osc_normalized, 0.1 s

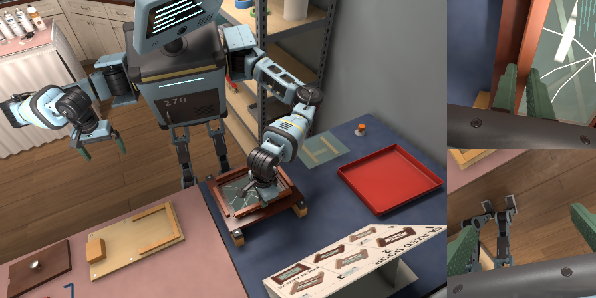R 358 -297 278, 1 0 -100, 0 -100 0, 110. L 564 193 106, 0 0 -100, -97 -22 0, 13. Base. Camera 1036 61 904, -68 4 -73, 18 98 -11

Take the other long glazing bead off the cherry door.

[0.000, 0.000, 0.000, 0.000, 0.000, 0.000, -1.00, 0.035, 0.007, -0.017, 0.000, 0.000, 0.000, 1.00, 0.000, 0.000, 0.000]
